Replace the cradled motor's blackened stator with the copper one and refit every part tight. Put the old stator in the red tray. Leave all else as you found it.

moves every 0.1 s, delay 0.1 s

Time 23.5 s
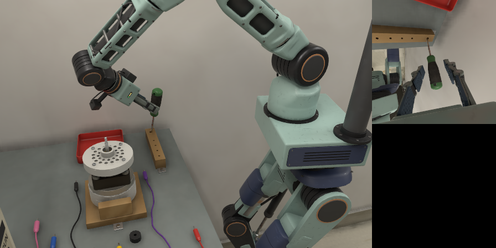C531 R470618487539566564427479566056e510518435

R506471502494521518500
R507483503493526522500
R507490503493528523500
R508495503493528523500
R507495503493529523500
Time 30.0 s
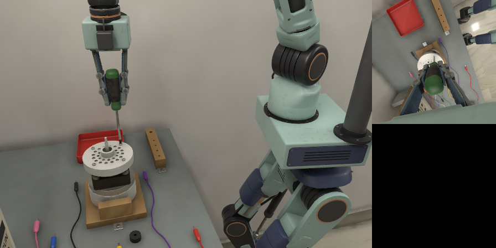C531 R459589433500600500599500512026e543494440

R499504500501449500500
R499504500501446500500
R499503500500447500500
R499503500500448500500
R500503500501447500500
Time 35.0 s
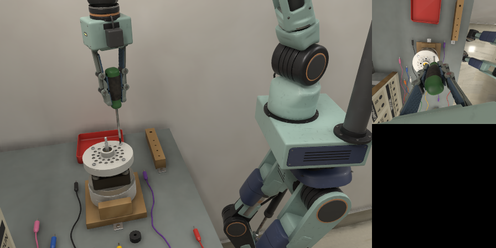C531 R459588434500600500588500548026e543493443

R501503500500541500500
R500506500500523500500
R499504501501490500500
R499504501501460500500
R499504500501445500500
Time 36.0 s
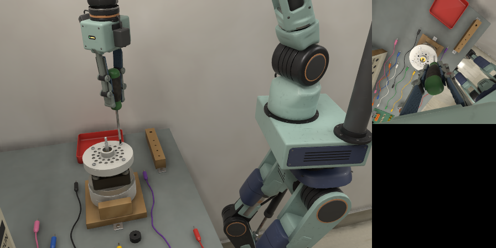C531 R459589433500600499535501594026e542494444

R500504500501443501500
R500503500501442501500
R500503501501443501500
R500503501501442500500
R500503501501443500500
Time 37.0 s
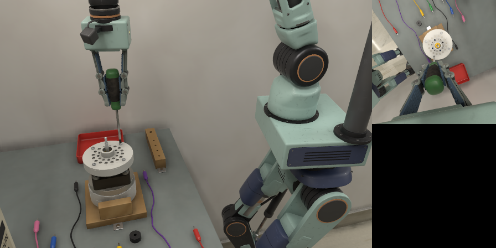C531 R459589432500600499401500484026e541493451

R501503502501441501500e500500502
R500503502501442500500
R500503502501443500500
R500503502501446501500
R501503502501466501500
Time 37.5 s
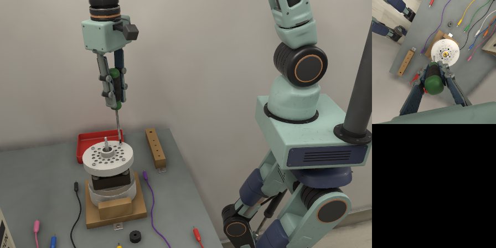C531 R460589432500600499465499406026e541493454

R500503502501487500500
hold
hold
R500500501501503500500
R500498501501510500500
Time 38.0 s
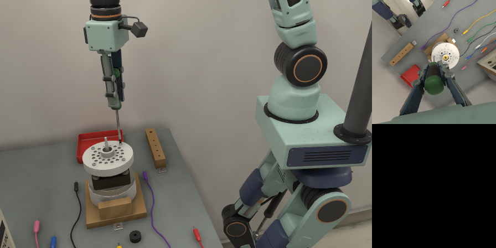C531 R460589432500600499483499401026e541493455

R500498500501528499500
R499498500501545499500
R499499499501554499500
R499500499501556500500
R499500499501556500500
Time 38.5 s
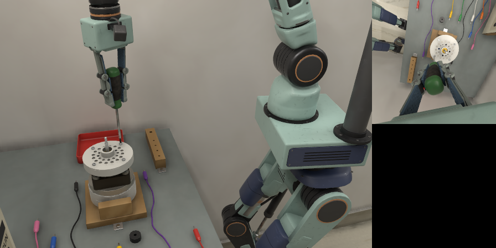C531 R459588432500600500423500436026e541493453

R498500500500556500500
R498500501500556499500
R499500501501556500500
R499500500501557500500
R499500501501556500500
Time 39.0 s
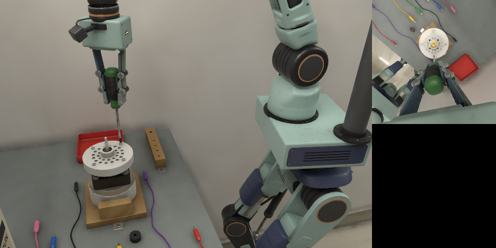C531 R459588432500600500406500534026e541493450

R499500501500556499500
R499500501500556500500e501500491
R499500501500556500500
R500500501501555500500
R500501501500556500500
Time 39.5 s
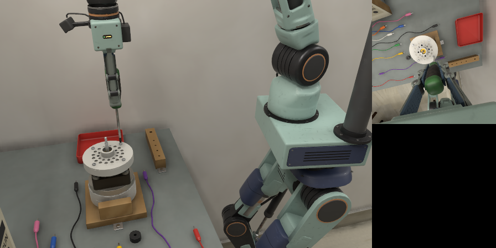C531 R458588433500600500483500599026e542493446

R500501501500556500500
R500500501500557500500
R500500501501556499500
R501500501501555500500
R501500501500556500500
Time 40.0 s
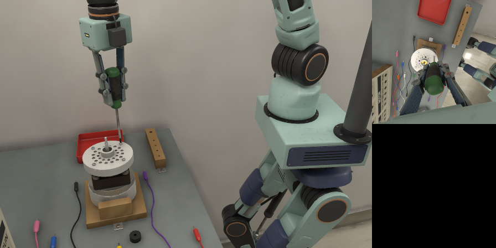C531 R459588433500600500577500564026e542493443

R501501501500557500500
R501501500500553499500
R501503500501541500500e501502490
R500505500501523500500
R499505501501490500500
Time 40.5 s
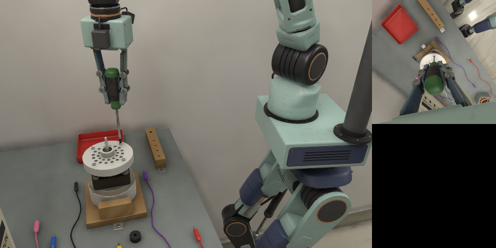C531 R459588433500600500598500481026e544494440

R499504501501460500500
R499504501501446501500
R499504501501443501500
R498504501501443500500
R498504501501443500500
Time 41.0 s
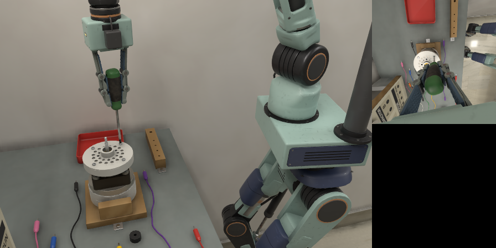C531 R459588433499600499589501546026e543493442

R499504500501443501500
R500504500501442501500
R500504500501441501500
R500504500501442501500
R500503500501442501500
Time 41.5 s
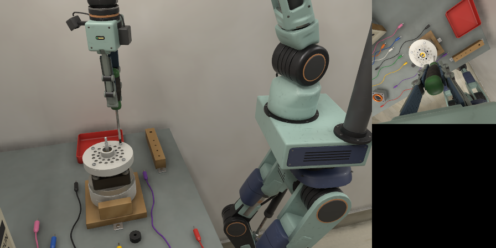C531 R459588433500600499494501600026e542493446

R500503500502443501500
R500503500502443500500
R500503501501443500500
R501503501501443500500
R501503501501443501500
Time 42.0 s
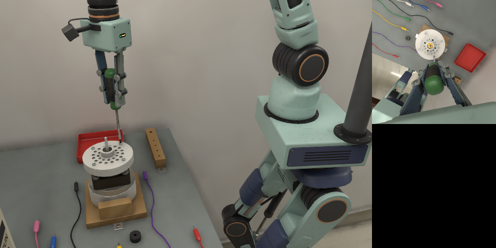C531 R459588432500600499411501546026e541493449

R501503501501442501500
R501503502501442501500
R501503502501442501500
R501503502501442501500
R500503502501442500500e498501502
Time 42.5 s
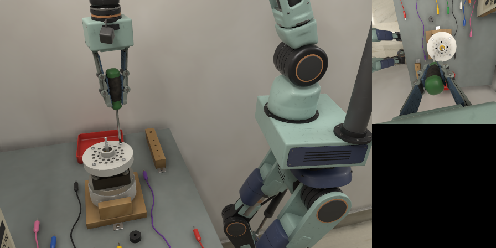C531 R460588432500600499416499446026e541493453

R500503502502446500500
R500503502502466501500
R500503502501486501500
hold
hold
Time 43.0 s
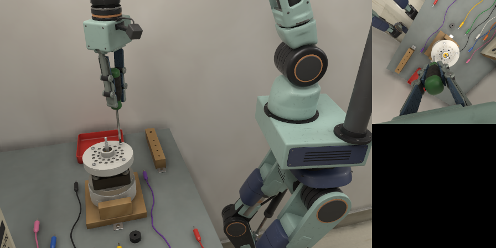C531 R460588432500600499463499407026e541493454

R500500501501503500500
R500498501501510500500
R499497501501528500500
R499498500501546499500
R499499500501554499500
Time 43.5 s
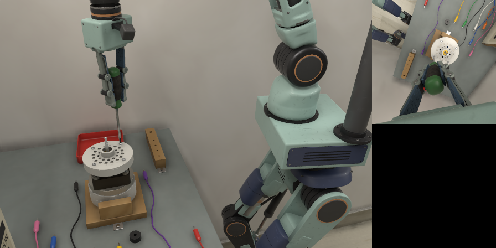C531 R460588432500600500438499422026e542493454

R499500499500556499500
R499500499500556500500
R499500499500557500500
R499500500500557499500
R499500501500556499500
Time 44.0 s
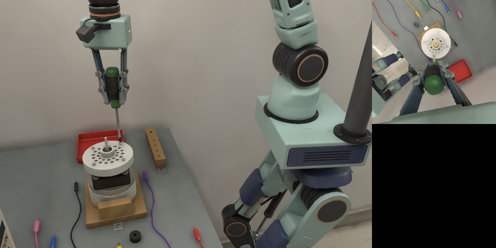C531 R459588432500600500401500515026e542493451

R499501501500556499500
R499501500500555500500
R499501501500556500500
R499501501500556499500
R500501501500556499500e501501491
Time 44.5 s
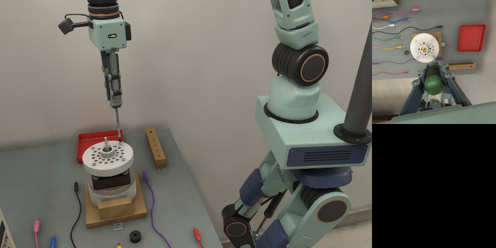C531 R458588433500600500454500589026e542493448

R500501501500556499500
R501501501500556500500
R501501501500557499500
R501501501500556499500
R501501500500555499500
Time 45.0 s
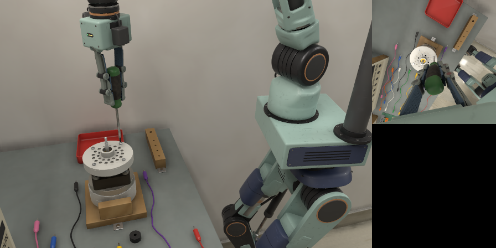C531 R459588433500600500554500584026e543493444

R501501500500555499500
R501501500500557499500
R501501500500557499500
R501501500500554499500
R501504499500541499500
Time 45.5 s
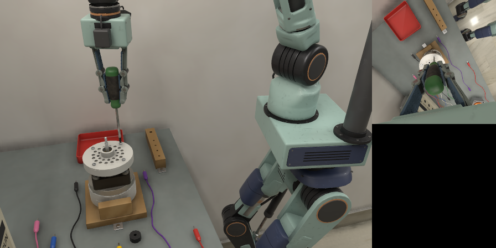C531 R459588434500600500599500486026e544494441

R501506499500522499500e500502492
R500507499500489500500
R499507500500460500500
R498507500500446500500
R498507500500444500500
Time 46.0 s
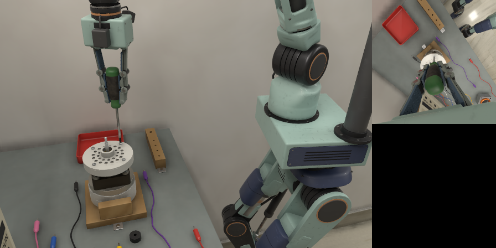C531 R459588434500600500600500495026e544494440

R499507499500443500500
R499506499500442500500
R499504501501442501500
R499504501501443501500
R499504500501442501500
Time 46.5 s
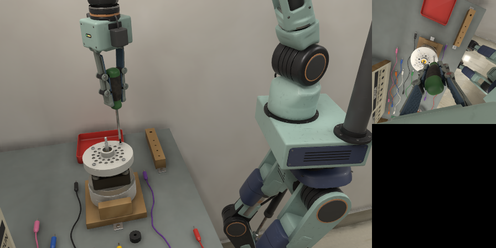C531 R459588433500600499555501584026e543493444

R499504500501443500500
R499504500501443500500
R499504500501442501500
R500504500501442501500
R500504501501442501500
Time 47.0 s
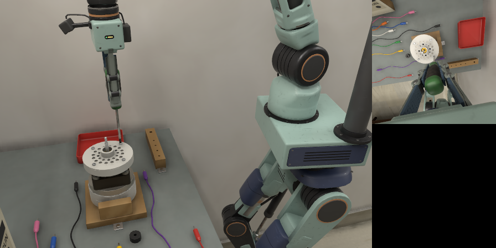C531 R459588432500600499456501590026e541493448

R500504501501442501500
R500504501501443501500
R501504501501443501500
R501504501501442501500
R501504501501442500500
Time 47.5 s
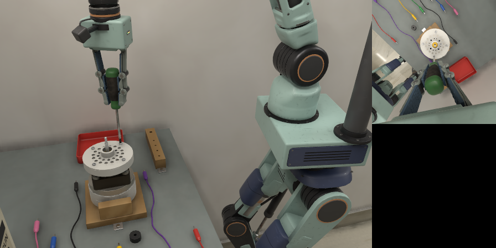C531 R459588432500600499401500517026e541493451

R500504502501442500500
R500504502501442500500
R501504502501446501500
R500503502501466500500
R500503502501487500500
